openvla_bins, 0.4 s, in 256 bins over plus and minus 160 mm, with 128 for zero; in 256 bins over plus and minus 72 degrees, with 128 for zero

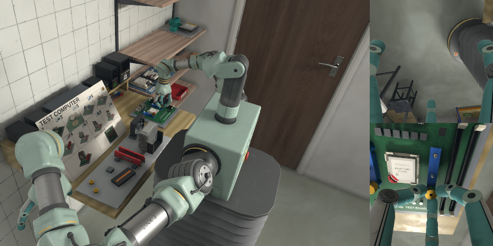R -131 -104 1705, -11 79 60, 74 -34 58, 15, tips 0 -16 145, 13 9 145, -12 9 145. L -337 244 782, -11 79 60, 9 -59 80, 142, tips 0 82 147, 71 -41 147, -71 -41 147. Base. Camera 1011, 12 -79 -60

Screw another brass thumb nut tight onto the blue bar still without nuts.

128 129 129 138 62 78 0 128 129 128 128 128 128 128 128 128 128 128 128 128 128 128 255 128 128 128 128 128 128 128 128 128 128 128 128
